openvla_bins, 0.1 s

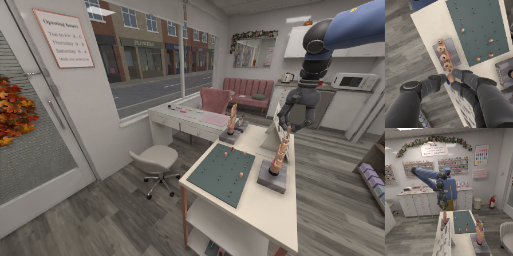R 453 -5 588, 0 89 46, -49 -40 77, 9, tips 0 -16 177, 15 15 178, -15 15 178. Camera 1413, -1 -88 -47

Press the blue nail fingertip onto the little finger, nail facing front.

128 132 131 128 128 128 0 128 128 128 128 128 128 128 128 128
